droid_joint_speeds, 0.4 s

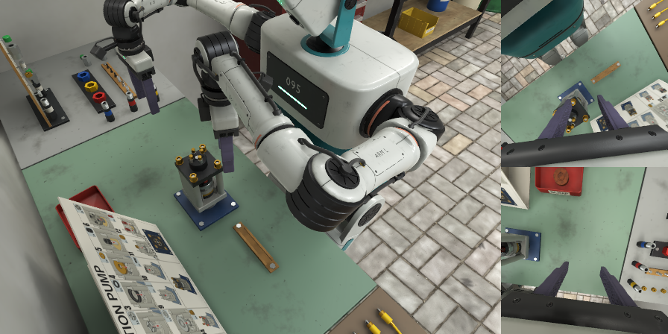R joints 118 75 -102 115 -77 100 -142, 377 -361 192, 0 0 -100, 4 -100 0, 77. L joints 107 13 -78 106 111 -99 -108, 327 -7 245, 0 -1 -100, 41 91 -1, 63. Torso joints 345. Base. Camera 574 458 815, -36 -54 -76, -82 57 -1

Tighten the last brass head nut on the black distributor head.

[0.00, 0.00, 0.00, 0.00, 0.00, 0.00, 0.00, 0.40, 0.23, 0.66, -0.13, 0.43, 0.25, 0.05, 1.46, 0.04, -0.001, 0.000, 0.000, 0.000]
